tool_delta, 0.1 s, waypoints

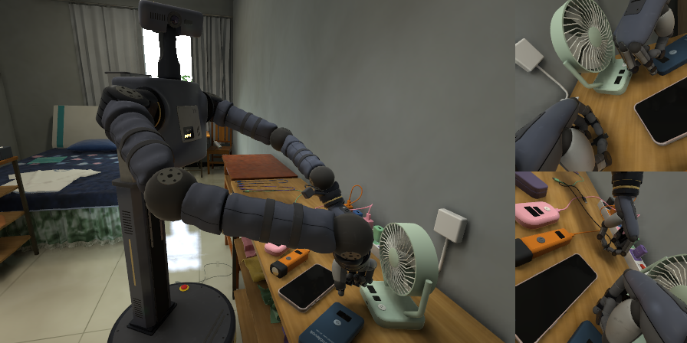R 201 409 474, 0 100 0, 53 0 85, 0, tips 21 44 80, 17 47 124, 6 43 75, -10 40 66, -21 34 61. L 253 414 627, -5 99 -9, -73 3 69, 1, tips 18 -34 107, 19 -55 108, 7 -44 65, -10 -42 58, -22 -41 53. Base. Camera 442, 1 28 96, 100 -3 0

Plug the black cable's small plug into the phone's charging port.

R501501500t500500500i500501501m500500500r500500500l500500500 L510497511500501507501t500496498i500502499m500500500r500501500l501501501 B500500499
